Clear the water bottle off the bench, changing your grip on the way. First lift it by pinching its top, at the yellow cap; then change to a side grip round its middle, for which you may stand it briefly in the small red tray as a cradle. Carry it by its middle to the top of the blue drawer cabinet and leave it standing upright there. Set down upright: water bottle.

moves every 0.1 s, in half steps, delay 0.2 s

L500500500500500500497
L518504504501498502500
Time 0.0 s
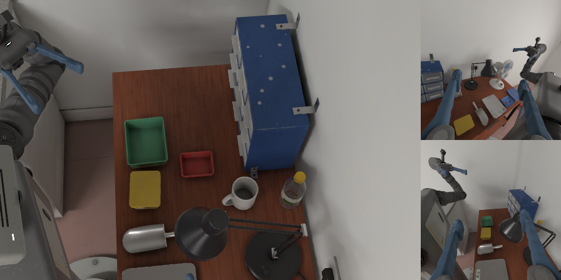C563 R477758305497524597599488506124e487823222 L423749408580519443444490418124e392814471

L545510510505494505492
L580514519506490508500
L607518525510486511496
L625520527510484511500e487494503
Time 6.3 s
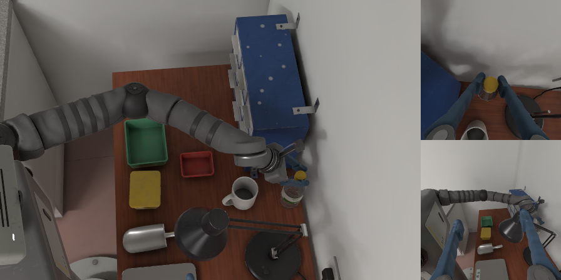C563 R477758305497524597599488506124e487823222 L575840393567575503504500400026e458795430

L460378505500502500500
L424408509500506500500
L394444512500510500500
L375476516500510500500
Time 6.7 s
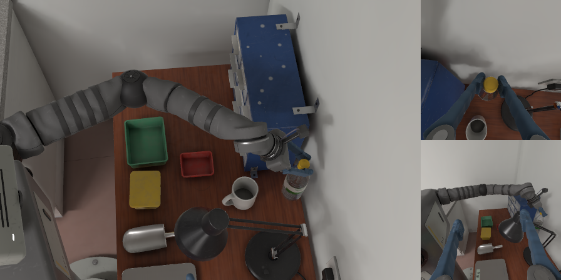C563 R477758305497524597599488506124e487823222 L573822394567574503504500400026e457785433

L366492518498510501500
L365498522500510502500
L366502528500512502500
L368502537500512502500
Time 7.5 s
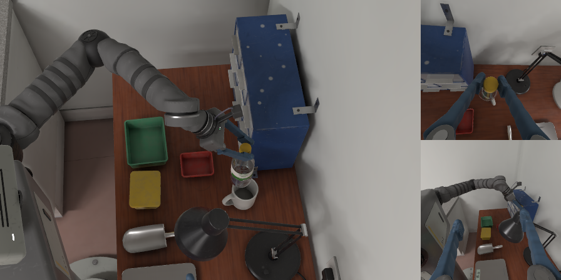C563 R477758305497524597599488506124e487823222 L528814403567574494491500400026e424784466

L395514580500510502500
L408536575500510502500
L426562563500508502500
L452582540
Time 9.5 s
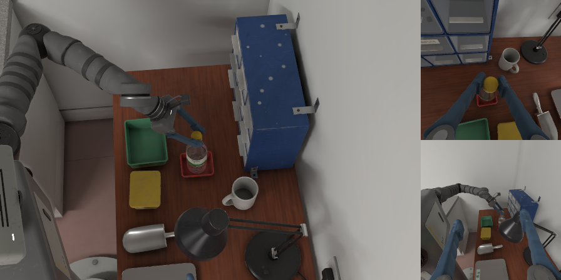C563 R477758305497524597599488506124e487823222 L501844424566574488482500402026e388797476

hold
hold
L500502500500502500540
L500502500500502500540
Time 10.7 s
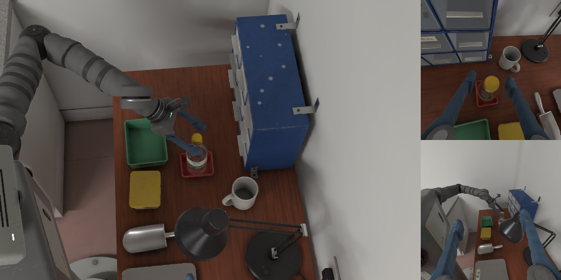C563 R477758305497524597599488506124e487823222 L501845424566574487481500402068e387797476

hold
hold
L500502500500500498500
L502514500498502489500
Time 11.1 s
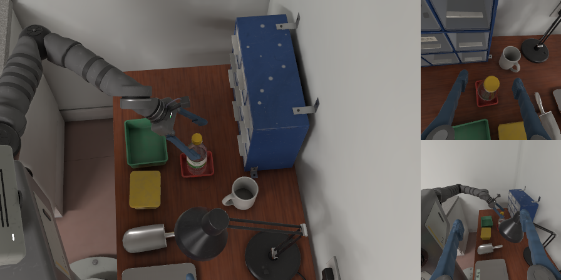C563 R477758305497524597599488506124e487823222 L501845424566574487481500402099e387797476

L504528499496506481500
L504544499493510470500
L507550497490512463500
L505556497489514458500
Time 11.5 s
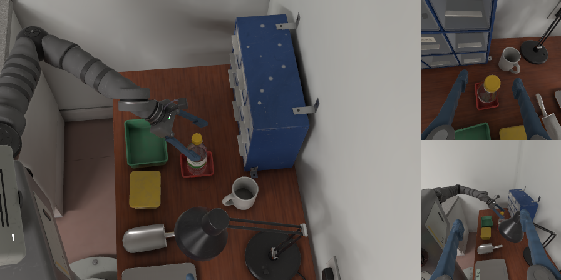C563 R477758305497524597599488506124e487823222 L502849424572568484479500402099e383800476

L503556497488514456500
L503556495487516458500
L501556494487516460500
L501550496488514462500
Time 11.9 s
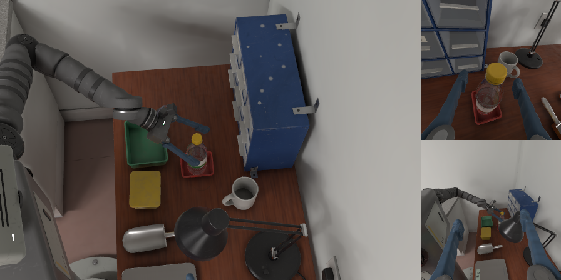C563 R477758305497524597599488506124e487823222 L503859423584547474471500404099e374808474

L500546498487512466500
L500538500490508473500
L502530500491506477500e488556471
L500518498
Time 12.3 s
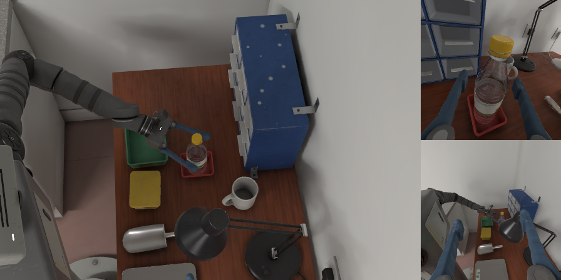C563 R477758305497524597599488506124e487823222 L503867422589527464463500407099e369821468

hold
hold
hold
L500500500500500500460
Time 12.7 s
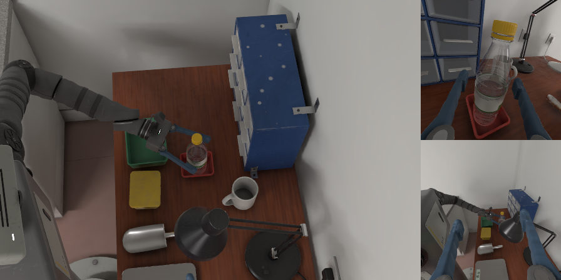C563 R477758305497524597599488506124e487823222 L503869422590521462461500408099e369825466

L500500500500500500460
L500500500500500500460
hold
L500500500500500500460
L500500500500500500460
L500502502500500500460
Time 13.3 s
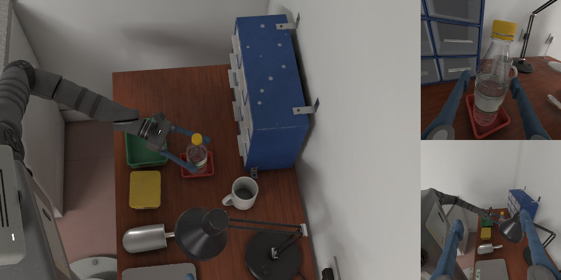C563 R477758305497524597599488506124e487823222 L503869422590521462462500408064e369826466

L500502502500500500490
L500496500500500500490
L500472500500500500490
L500440500500500500490
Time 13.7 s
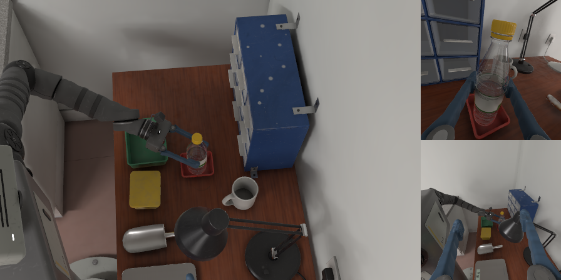C563 R477758305497524597599488506124e487823222 L503869422590521462462500408055e369826466

L502402500
L502380500
L504368501
L504364501500498498500e493436523
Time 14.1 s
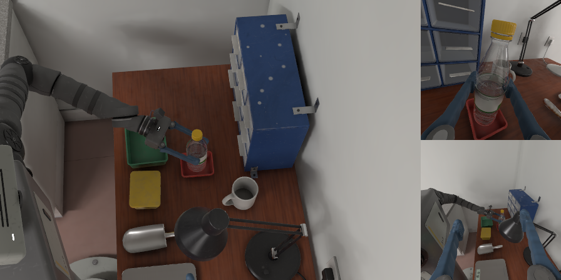C563 R477758305497524597599488506124e487823222 L503859422590521463462500408055e368818470

L507364504500496500500e494448517
L511366507500494500500e497460512
L518364510500492498500e507464512
L522366511499490498500
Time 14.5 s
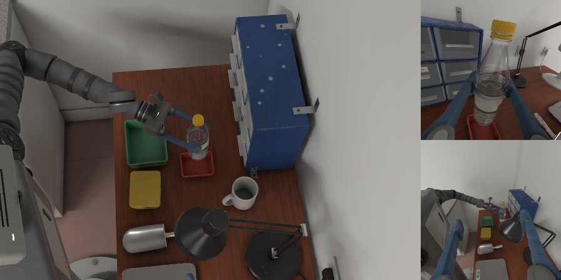C563 R477758305497524597599488506124e487823222 L504836423591522464464500407055e367808473

L525366514499490498500
L527366517498488500500
L532370520500488498500
L542374524500486498500
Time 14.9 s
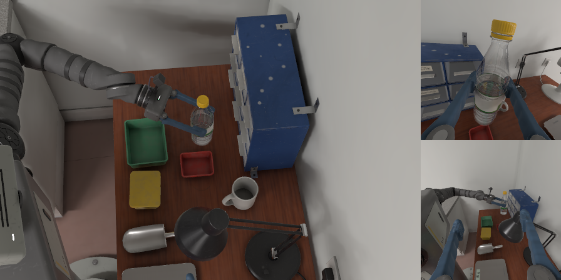C563 R477758305497524597599488506124e487823222 L508813425593521469469500405055e370803475

L560390535500482498500
L580408545500480500500e593498497
L598436556500480500500e603504491
L609460562500480498500e604506485
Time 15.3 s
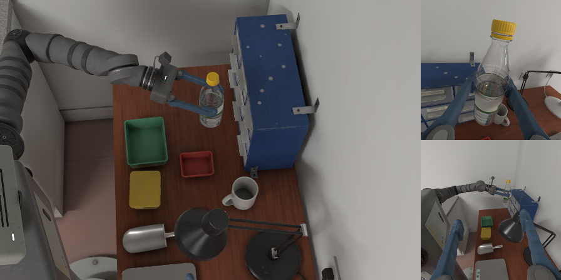C563 R477758305497524597599488506124e487823222 L516792430595521478477500403055e382802476

L614482566500480498500e604512479
L618494567500478498500e601512474
L616500566500480500500
L611504563500480500500
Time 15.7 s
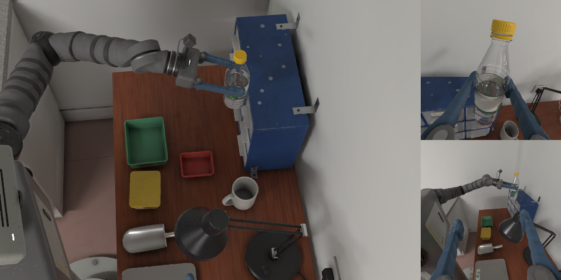C563 R477758305497524597599488506124e487823222 L534785440597521488488500401055e400803473

L594514555500482500500
L577526547500484500500
L550536532
L528542519
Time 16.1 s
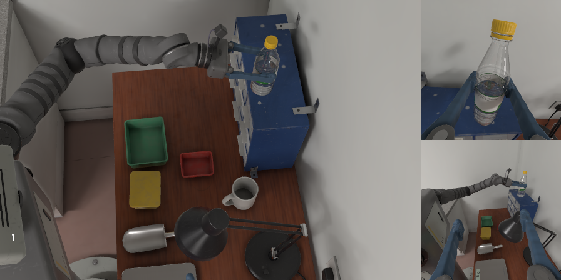C563 R477758305497524597599488506124e487823222 L553786450598521499499500400055e414804468

L511534507
L503518503
hold
hold
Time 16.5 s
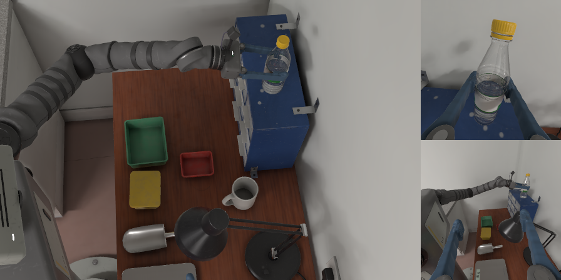C563 R477758305497524597599488506124e487823222 L558792454598521502502500400055e416807466

hold
L500510500
L498520500
L498520500
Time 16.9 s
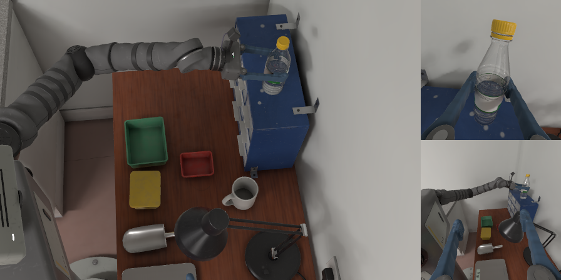C563 R477758305497524597599488506124e487823222 L558793454598521502502500400055e416807466

hold
L500504500
hold
hold
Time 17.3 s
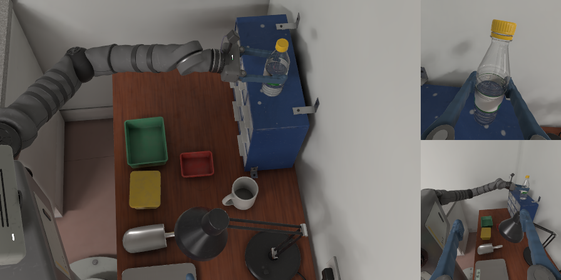C563 R477758305497524597599488506124e487823222 L558795454598521502502500400055e416809466

L500500500
hold
hold
hold
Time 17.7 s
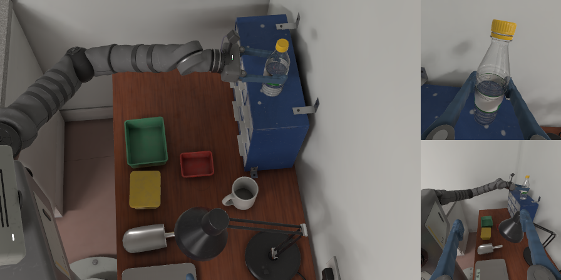C563 R477758305497524597599488506124e487823222 L558795454598521502502500400055e416808465

hold
hold
hold
hold
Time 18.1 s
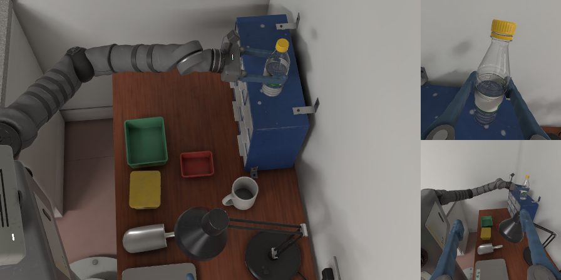C563 R477758305497524597599488506124e487823222 L558795454598521502502500400055e416808465

L500500500500500500540
L500500500500500500540
L500500500500500500540
L500500500500500500540
L500500500500500500540
L500500500500500500524
hold
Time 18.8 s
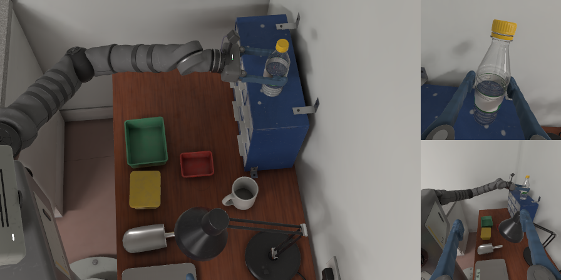C563 R477758305497524597599488506124e487823222 L558795454598521502502500400081e416808465

hold
hold
hold
L494500501
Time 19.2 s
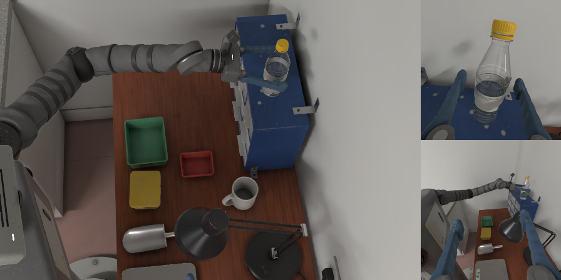C563 R477758305497524597599488506124e487823222 L558795454598521502502500400105e416808465

L473498500499500506500
L447494500500500510500
L418488499500500516500
L402484498499500520500
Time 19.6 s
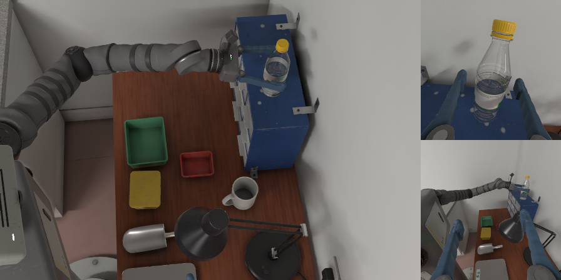C563 R477758305497524597599488506124e487823222 L555795454597522502502500400105e415808466

L398482499499500522500
L404482496499500520500
L417486497500500518500
L431490498500500516500
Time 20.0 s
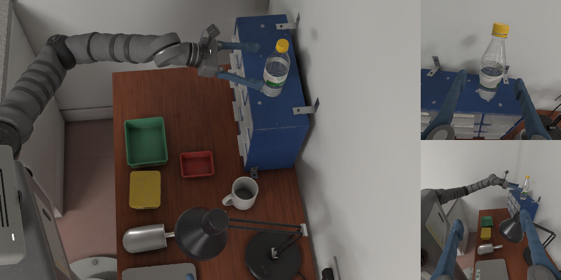C563 R477758305497524597599488506124e487823222 L537792453594534502503500400105e401801473

L457492500
L480496499
L496500499500502502500
hold
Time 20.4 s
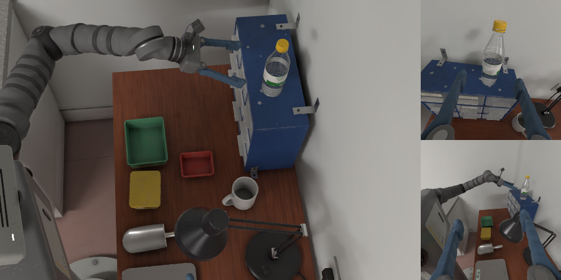C563 R477758305497524597599488506124e487823222 L528790453591540503503500400105e395797475

hold
hold
hold
hold
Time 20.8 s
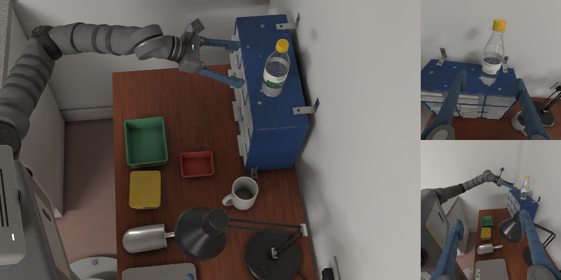C563 R477758305497524597599488506124e487823222 L528790453591541502502500400105e395796475

hold
hold
hold
hold
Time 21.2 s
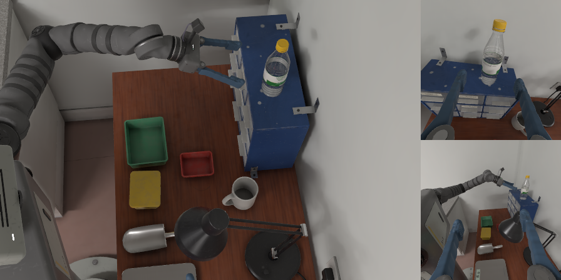C563 R477758305497524597599488506124e487823222 L528790453591541502502500400105e395796475

hold
hold
hold
hold
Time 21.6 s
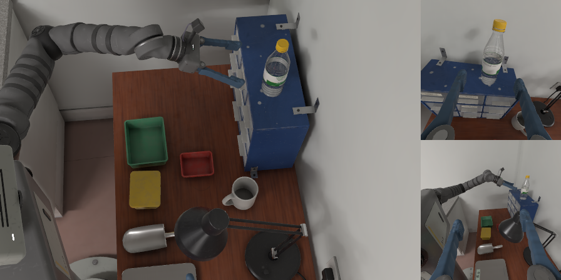C563 R477758305497524597599488506124e487823222 L528790453591541502502500400105e395796475

done
